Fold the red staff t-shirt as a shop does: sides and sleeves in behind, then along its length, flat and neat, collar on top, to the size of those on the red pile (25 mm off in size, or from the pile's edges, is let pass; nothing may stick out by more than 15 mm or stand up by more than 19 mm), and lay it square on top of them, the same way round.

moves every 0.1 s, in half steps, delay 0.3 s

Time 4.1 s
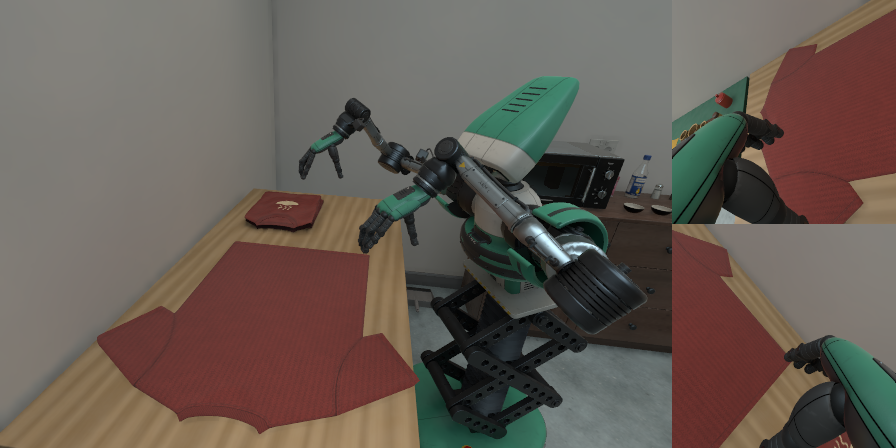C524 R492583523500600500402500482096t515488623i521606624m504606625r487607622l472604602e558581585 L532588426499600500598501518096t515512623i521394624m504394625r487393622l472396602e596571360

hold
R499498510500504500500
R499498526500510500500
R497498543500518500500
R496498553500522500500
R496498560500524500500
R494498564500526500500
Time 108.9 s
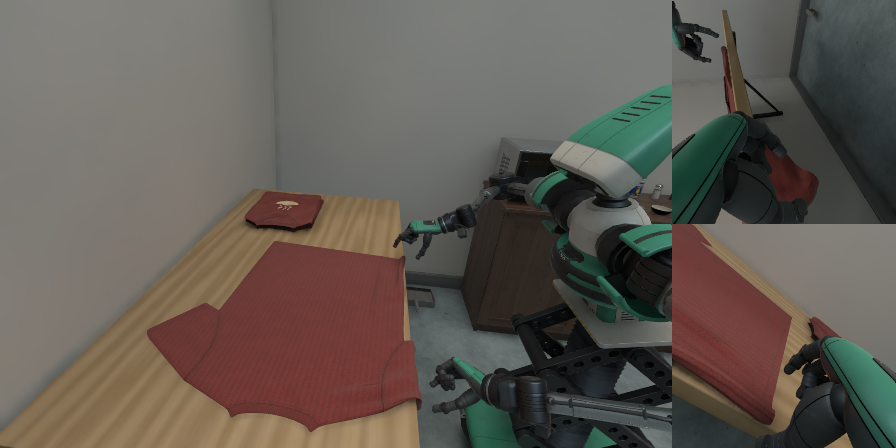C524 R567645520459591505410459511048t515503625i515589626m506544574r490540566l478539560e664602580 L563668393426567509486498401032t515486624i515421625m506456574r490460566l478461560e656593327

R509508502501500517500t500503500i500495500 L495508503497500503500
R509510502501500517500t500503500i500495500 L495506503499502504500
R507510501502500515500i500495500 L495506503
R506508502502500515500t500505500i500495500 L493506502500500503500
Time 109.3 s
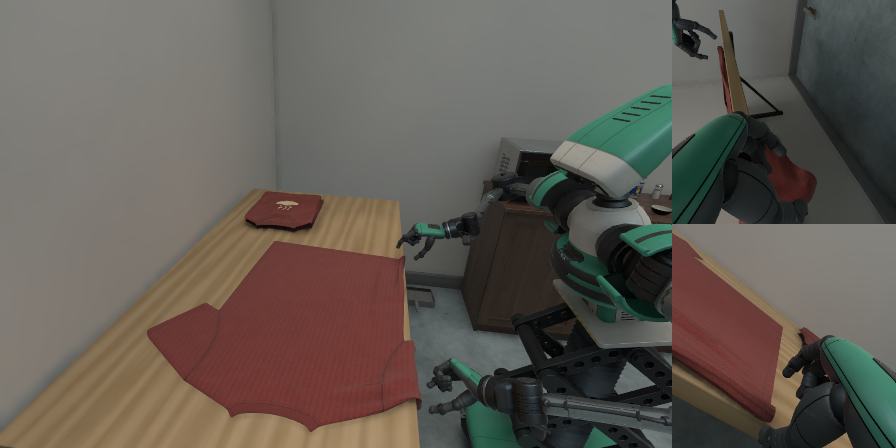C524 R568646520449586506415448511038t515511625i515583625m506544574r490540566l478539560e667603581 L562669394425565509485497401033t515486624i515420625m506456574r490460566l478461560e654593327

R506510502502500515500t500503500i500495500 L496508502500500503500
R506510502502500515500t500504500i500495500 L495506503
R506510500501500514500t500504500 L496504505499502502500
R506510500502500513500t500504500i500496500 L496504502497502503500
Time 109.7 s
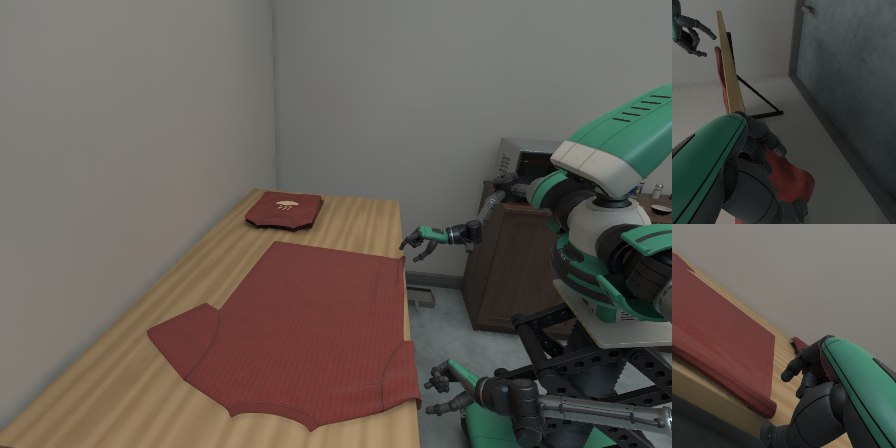C524 R569648520439579507421439510031t515514625i515577625m506544574r490540566l478539560e669604581 L561671394423564509485496401033t515486624i515420625m506456574r490460566l478461560e652593328

R504510501501500511500t500505500 L496506502
R504510501501500511500t500505500i500497500 L496506502500500503500
R504508501502500510500t501507499i501492499m500500499r500500499l501500499
R504508501501500508500t501515496i502484496m500500497r500500497l501500497 L497502500
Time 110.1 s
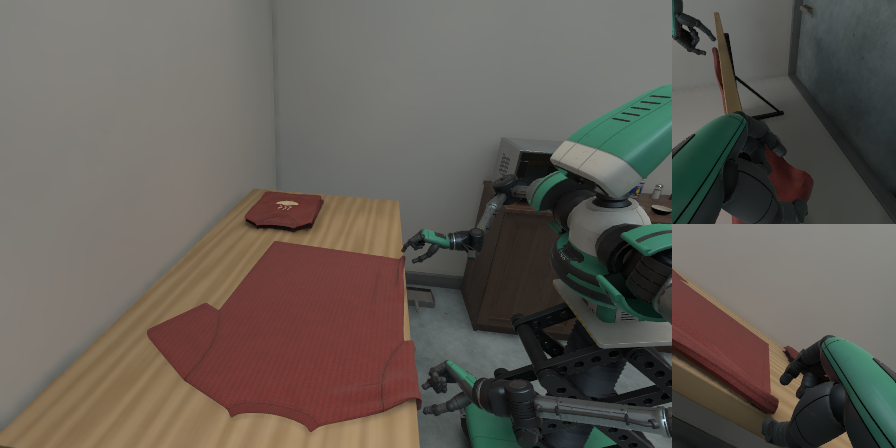C524 R570650521432573508428432509025t515519625i515573626m506544574r490540566l478539560e670606580 L560672395423562509484495402033t515486624i515420625m506456574r490460566l478461560e650593328

Rt500501500i499500500m500500501r499500500l501500500
Ri499505501m500500501r500500501l500500501
Rm500500502
hold
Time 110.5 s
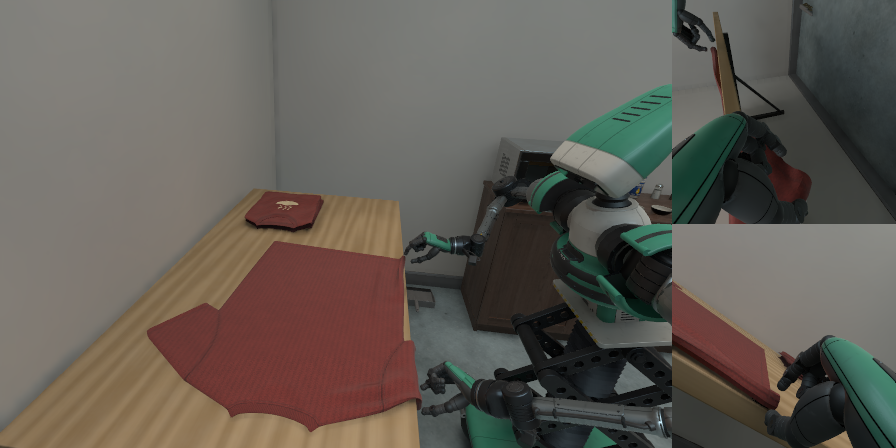C524 R571651521427568508432427508008t516530623i517562623m506544572r490540565l479539558e671608580 L559673395422562510484495401033t515486624i515420625m506456574r490460566l478461560e648593328

hold
Rt500499500
hold
L502500501
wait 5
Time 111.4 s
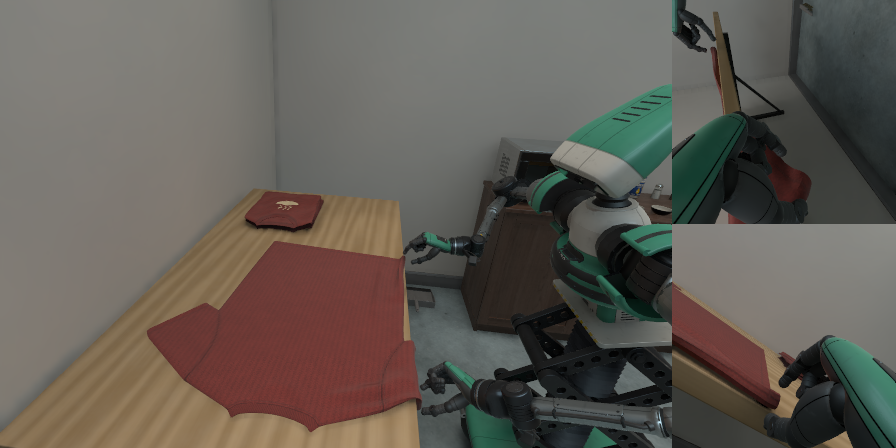C524 R571651521427568508432427509018t515523625i515570625m506543574r490540566l479539560e671608580 L559673395422562510484495401033t515486624i515420625m506456574r490460566l478461560e648593328

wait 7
Le503504500
hold
hold
R500498500
hold
hold
hold
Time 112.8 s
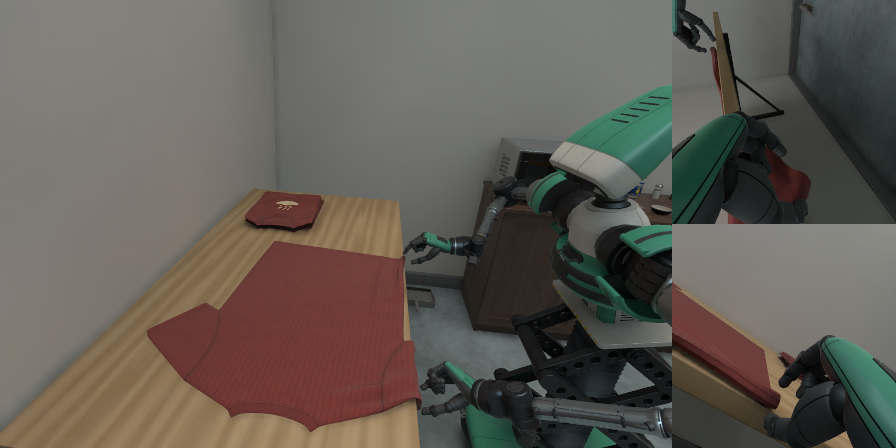C524 R571651521427568508432427509018t515523625i515570625m506543574r490540566l479539560e671608580 L559673395422562510484495401033t515486624i515420625m506456574r490460566l478461560e649594328

Le499498502
Le499498502
Le500498500
Le500500500
L498500499e500500500
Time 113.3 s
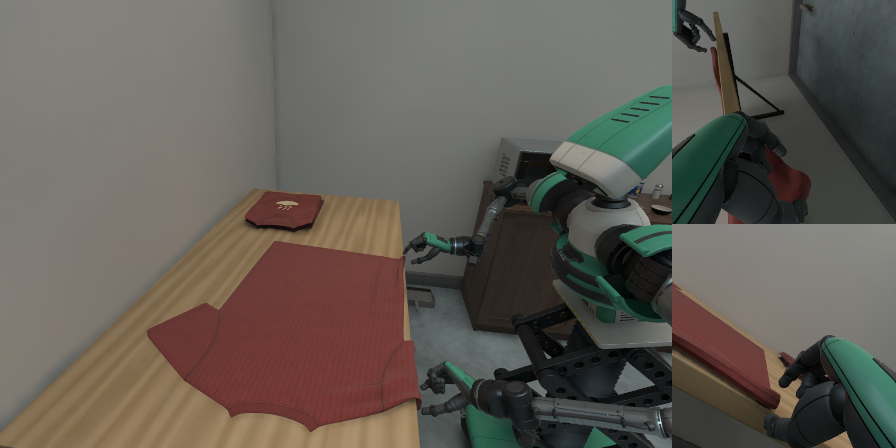C524 R571651521427568508432427509018t515523625i515570625m506543574r490540566l479539560e671608580 L559673395422562510484495401033t515486624i515420625m506456574r490460566l478461560e649594328

R500500500502500501500 Le500500500
R498502499 L496504499500500503500e494500500
R497504500502500504500 L493506499e490502502
R496504499502500507500 L489510501500500503500
R494506500501500508500e495510493 L487512502500500506500e490512505
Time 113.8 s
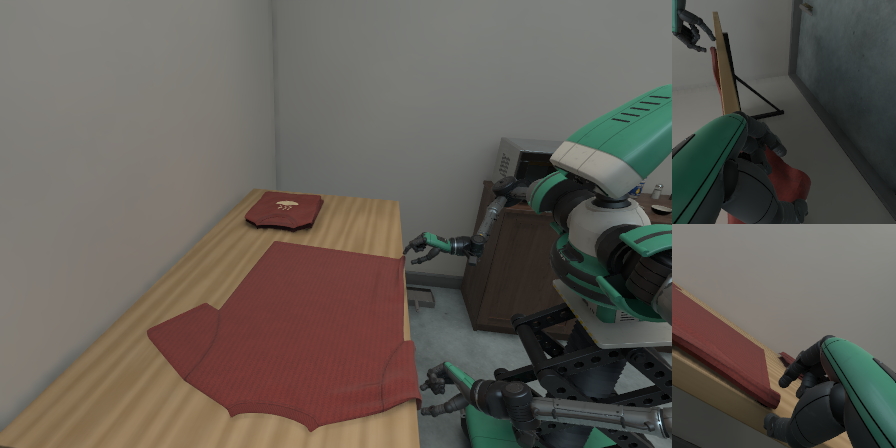C524 R571652521427568509432427508018t515523625i515570625m506543574r490540566l479539560e671608580 L559673395422562510484495401033t515486624i515420625m506456574r490460566l478461560e648593328

R493506499501500508500 L486512501500500506500
R493502499502500510500e495500496 L486518501502500507500e542594507
R497512497501500508500 L486536501502500507500e540614511
R493506499501502508500 L479534490t500499500i500501500
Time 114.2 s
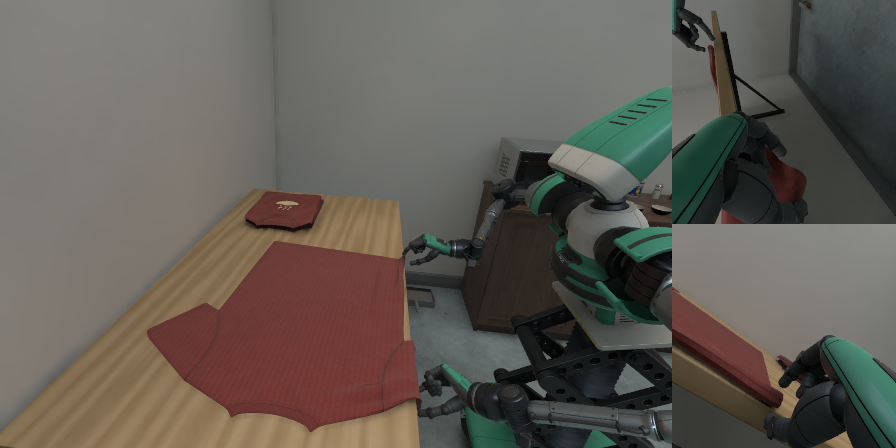C524 R570653521425565509435424508018t515523625i515570625m506543574r490540566l479539560e670611580 L557674395421560510484494402033t515486624i515420625m506456574r490460566l478461560e647595328

R494506500500502506500 L478538470502488507500
R496502499502500504500 L480536450502484507500
hold
hold
